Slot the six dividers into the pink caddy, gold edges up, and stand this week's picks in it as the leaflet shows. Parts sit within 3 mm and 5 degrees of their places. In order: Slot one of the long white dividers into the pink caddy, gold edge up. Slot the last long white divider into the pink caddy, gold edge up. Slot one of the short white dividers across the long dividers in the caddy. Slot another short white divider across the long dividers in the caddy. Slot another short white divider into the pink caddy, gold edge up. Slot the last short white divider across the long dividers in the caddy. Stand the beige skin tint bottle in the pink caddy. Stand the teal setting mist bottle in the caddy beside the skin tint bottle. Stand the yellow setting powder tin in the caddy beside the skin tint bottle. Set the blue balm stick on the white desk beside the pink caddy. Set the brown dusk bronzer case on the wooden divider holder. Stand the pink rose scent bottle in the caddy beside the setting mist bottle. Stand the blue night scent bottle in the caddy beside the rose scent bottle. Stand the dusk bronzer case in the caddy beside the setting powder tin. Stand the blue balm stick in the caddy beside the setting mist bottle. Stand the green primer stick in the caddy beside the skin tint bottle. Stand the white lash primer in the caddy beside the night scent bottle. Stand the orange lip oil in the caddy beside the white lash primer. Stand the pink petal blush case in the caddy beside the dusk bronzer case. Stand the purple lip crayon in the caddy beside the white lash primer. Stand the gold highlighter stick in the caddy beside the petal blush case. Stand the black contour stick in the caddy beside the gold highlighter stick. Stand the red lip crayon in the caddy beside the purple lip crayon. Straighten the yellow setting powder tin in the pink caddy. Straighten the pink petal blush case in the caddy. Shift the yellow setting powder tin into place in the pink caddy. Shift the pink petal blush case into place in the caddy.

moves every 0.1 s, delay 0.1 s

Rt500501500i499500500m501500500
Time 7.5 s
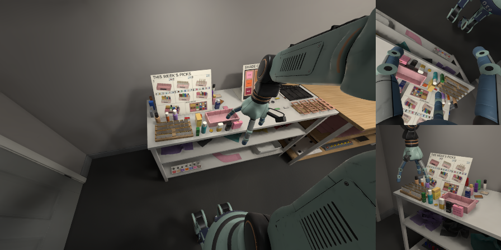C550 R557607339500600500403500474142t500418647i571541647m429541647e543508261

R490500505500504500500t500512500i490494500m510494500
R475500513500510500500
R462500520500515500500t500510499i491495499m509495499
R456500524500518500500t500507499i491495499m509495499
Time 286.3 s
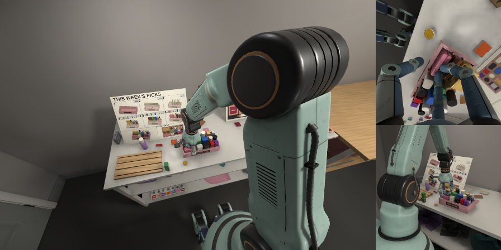C550 R499654341500600500477500597027t500459646i510506646m490506646e526523293

Ri500498501
R499501499i501499501m499501501
Ri503499501
Ri505500501m500502501
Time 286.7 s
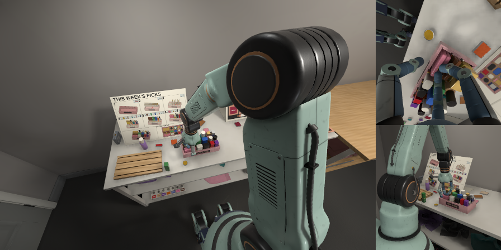C550 R499654340500600500477500597026t500459646i509505647m489506647e526523293

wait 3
R500503500
hold
R499503499i498502500m500499500
Ri497503499
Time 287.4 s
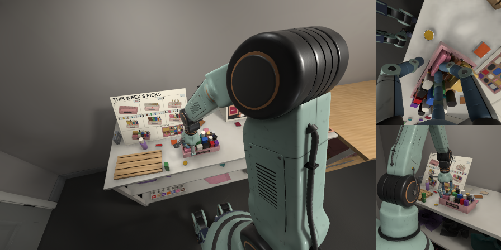C550 R499654341500600500477500597028t500459646i511505647m490506647e526523293

R498503499i496504499
Ri498504500
Ri501501501m498502501
R499502499i504498502m497503501
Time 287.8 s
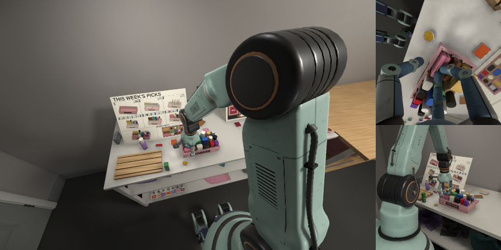C550 R498655340500600500477500597026t500459646i508508646m491504646e525523293

R498502499i506496502m496504502
Ri509494503m496505503
R498502500i510495503m497506503
Ri510498503
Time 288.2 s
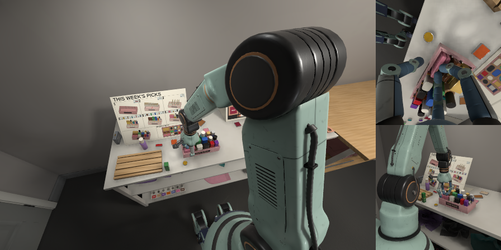C550 R498655340500600500477500597026t500459646i509505646m489505646e525523293

R499503499i508502503
hold
hold
hold
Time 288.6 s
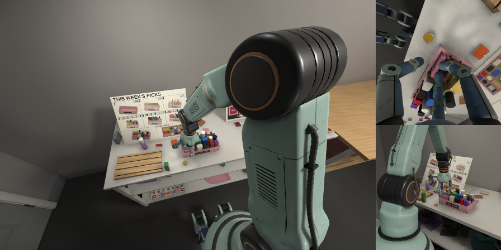C550 R497654340500600500477500597029t500459646i513502647m489508647e525523293

hold
R500503500
R500502500
R500501500
R500498501i494506499m501496499
R499490504i490509497m502492497
R498483508i490506496m502494497
R498486512i499499499m501499499
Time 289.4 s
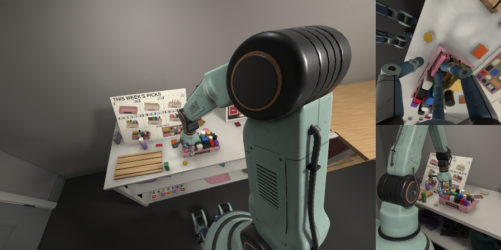C550 R497652340500600500477500597028t500459646i509508647m489505647e526522292

R497494515i503496501m500503501
R498499512i504496501
R499499506i502498501
hold
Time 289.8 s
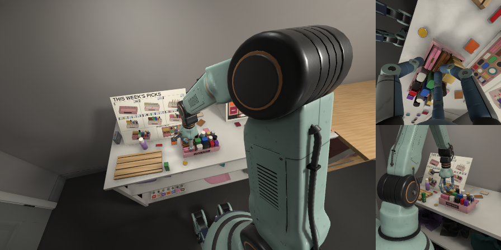C550 R496649345500600500477500597026t500459646i509507646m490505646e526522293

hold
hold
hold
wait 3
R499492508495499498500t500504500i523513500m477513500
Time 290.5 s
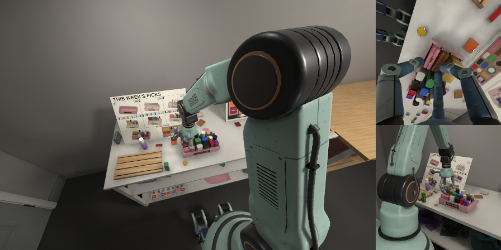C550 R496648346500600500477500597027t500459646i510506647m490506646e526522293

R498484516491499497500
R496488525488499497500t500503500
R495498530487499497500
R497506524489499498500
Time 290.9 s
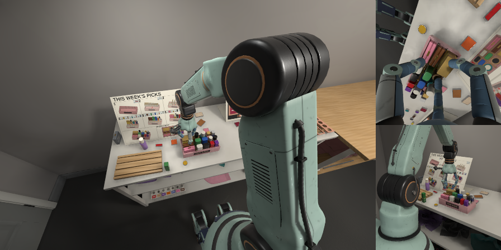C550 R495644352503599489476512596055t500462647i530517647m471517647e524526299

R498510514493499498500
R499508506497499499500
R500504502
R501501500500500500500
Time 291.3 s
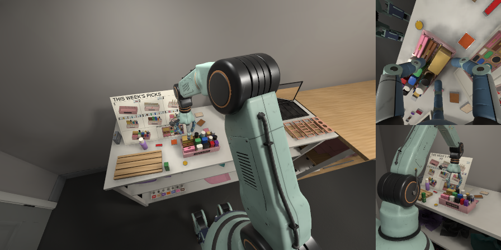C550 R494647359506597477475524594059t500462647i533519647m468519646e521536308

hold
hold
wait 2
R499512500
R499523500500501500500
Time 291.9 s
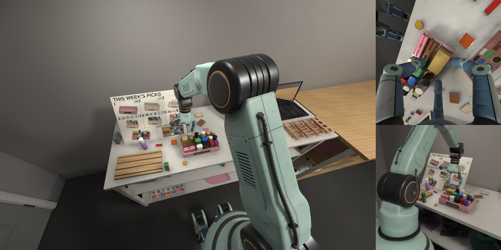C550 R494647359506597477475524594059t500462647i533519647m468519646e521536308

R500523501
R500516501
R500508500500500500500
hold
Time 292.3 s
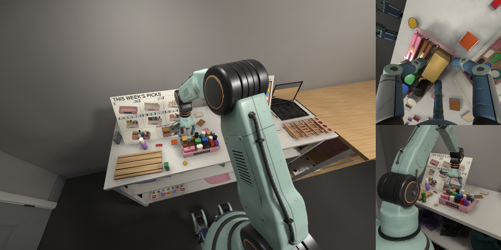C550 R494656359506597477476524594059t500462647i533519647m468519646e519540312

hold
R500500500
Rt500505500i496497500m504498500
hold
Rt500505500i496497500m504498500
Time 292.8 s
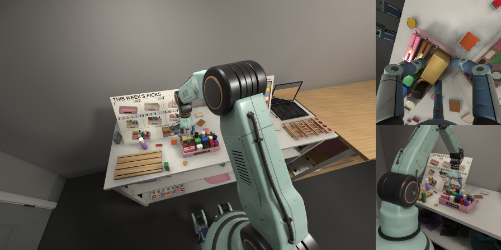C550 R494657359506597477476524594058t500463647i532519647m468518646e519540312

Rt500505500i495497500m504498500
Rt500505500m504498500
Rt500499500i495497500m504497500
Ri495497500m504497500
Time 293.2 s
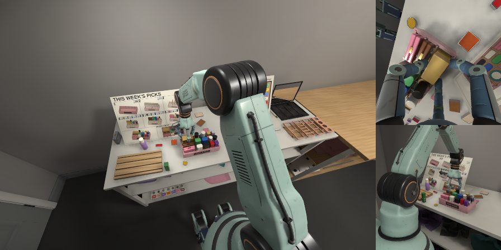C550 R494657359506597477476524594047t500468647i527516647m473516647e519540312

Ri495497500m504497500
Ri495497500m504497500
Ri494496500m505497500
Ri494496499
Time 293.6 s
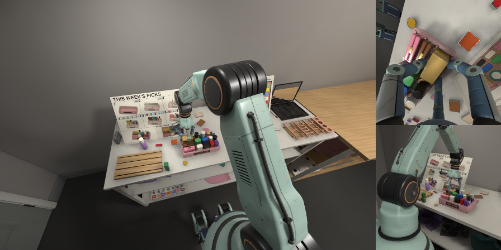C550 R494657359506597477476524594042t500465647i522513647m477514647e519540312

Ri494496499m505497500
Ri494496499m505496500
Ri494496499m505496499
Rt500502499i494495499m506496499
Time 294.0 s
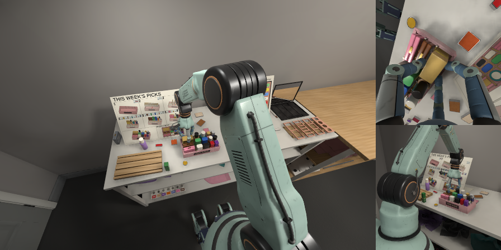C550 R494657359506597477476524594037t500464647i518512648m481512648e519540312

Ri494495499m506496499
Rt500502499i494495499
Rt500502499i494494498m506496499
Rt500501499i493494498m506495499
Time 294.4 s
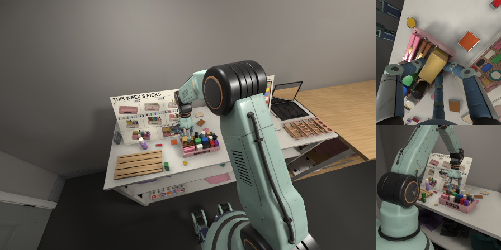C550 R494657359506597477476524594032t500463647i514510648m485510648e519540312

hold
Rt500501500i494494499m506495499
Rt500501500i494493499m506494499
Ri493493498m507494498
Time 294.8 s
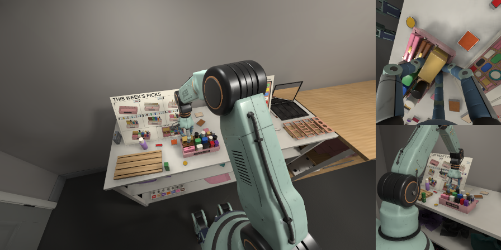C550 R494657359506597477476524594029t500461647i511509649m489509648e519540312

Rm507493498
Rt500505499i493493495m506494496
Rt500509498i490491493m509492493
Rt500512497i487489491m512490491
R500499498t500511497
R501497498
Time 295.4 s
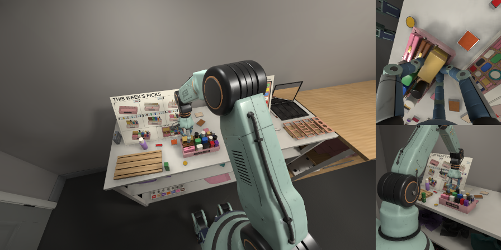C550 R494657359506597477476524594024t500461647i506508648m493508647e519540312

hold
hold
hold
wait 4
R498499500500500499500
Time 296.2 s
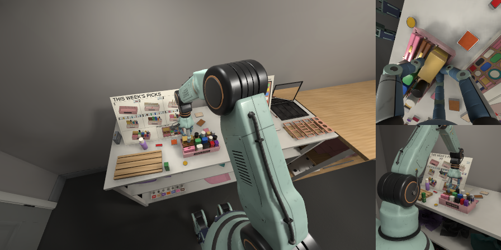C550 R494656359506597477476523594023t500462647i506508647m493508647e519540312

R497499501500500498500
R497500501500500498500
hold
R499500501500500499500
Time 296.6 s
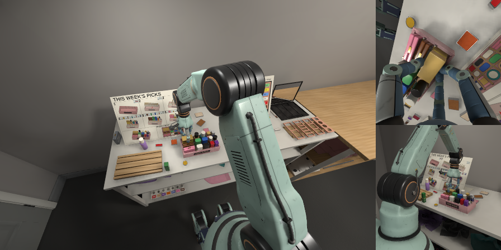C550 R493656360508597478476524594022t500461647i505507647m493507647e518541312

hold
hold
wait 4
R500500500501500501500
R500500500502500502500
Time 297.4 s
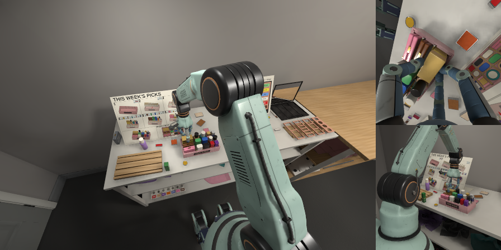C550 R493656360509597478476524594022t500461647i505507647m493507647e518541312

R500500500502500502500
R500500500502500501500
R500500500501500501500
hold
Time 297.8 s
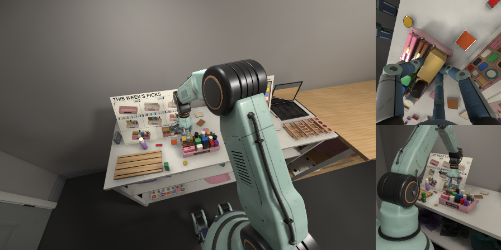C550 R493656360506598481476520595022t500461647i505507647m493507647e519539311

R500500500
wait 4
R500500500
R500501500
hold
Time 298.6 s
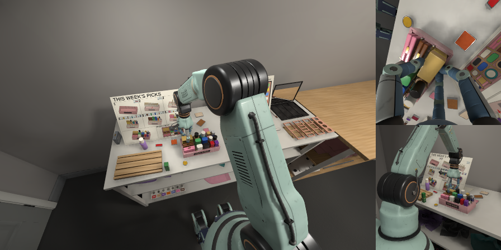C550 R493656360506598481476520595022t500461647i505507647m493507647e519539311

hold
hold
Rt500493500i504498500m496499500
Rt500492500
Rt500492500i504499500
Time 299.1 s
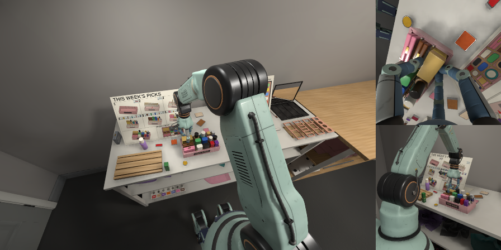C550 R493657360506598481476520595023t500459647i505506647m493506647e519539311

Rt500495500i504500500m497501500
Rt500501500i504499500m498502500
Rt500503500i504499500m498502500
Ri503500500m498502500
